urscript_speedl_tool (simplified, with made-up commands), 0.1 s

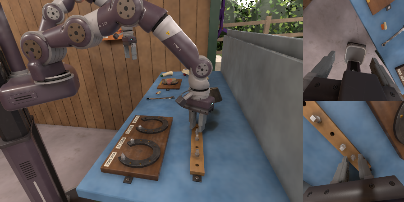R 144 345 516, -1 100 0, -73 -1 68, 26. L -146 152 1068, 0 100 0, 52 0 -85, 94. Base. Camera 390, -3 40 91, 100 8 0

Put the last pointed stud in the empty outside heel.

right: speedl(in_tool([-0.002, -0.004, 0.057, 0.00, 0.00, 0.00]), a=5)
right: rq_move(185)
left: speedl(in_tool([0.000, 0.000, 0.000, 0.00, 0.00, 0.00]), a=5)
left: rq_move(0)
set_base([0.000, 0.000, 0.00])
